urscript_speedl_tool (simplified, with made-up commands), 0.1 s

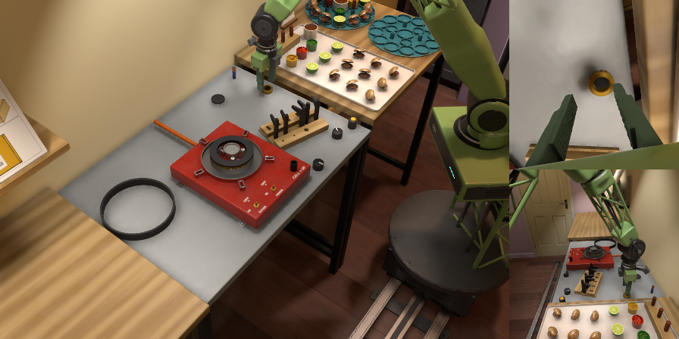R 43 1141 1485, 0 100 -1, 62 1 78, 50. Base. Camera 1998, 0 72 69, 100 0 0

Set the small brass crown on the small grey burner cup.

speedl(in_tool([0.010, 0.026, 0.022, 0.00, 0.00, 0.00]), a=5)
rq_move(132)
set_base([0.000, 0.000, 0.00])
